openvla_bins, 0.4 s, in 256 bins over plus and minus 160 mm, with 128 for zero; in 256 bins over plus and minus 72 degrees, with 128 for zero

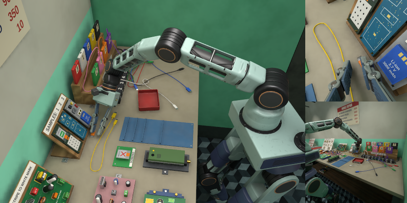R -244 121 1310, -30 95 13, -91 -32 25, 22. Base. Camera 1044, 0 -71 -71

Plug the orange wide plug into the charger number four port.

131 127 131 128 129 127 40 128 128 128
